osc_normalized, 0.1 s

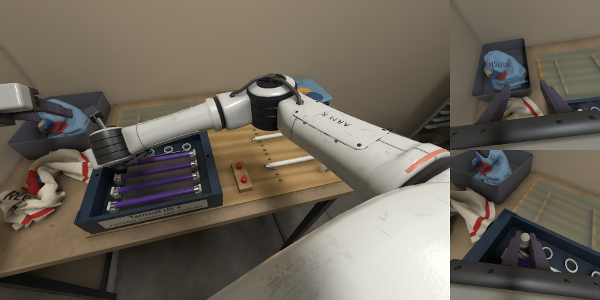R 620 53 859, 71 7 -70, 9 -100 0, 20. L 712 190 984, 68 -18 -71, -25 -97 0, 70. Base. Head -28 47. Camera 140 -37 1272, 60 -32 -73, -47 -88 0

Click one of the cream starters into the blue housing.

[0.000, 0.000, 0.000, 0.000, 0.000, 0.000, 0.45, 0.000, 0.000, 0.000, 0.000, 0.000, 0.000, -0.09, 0.000, 0.000, 0.000, 0.000, 0.000]
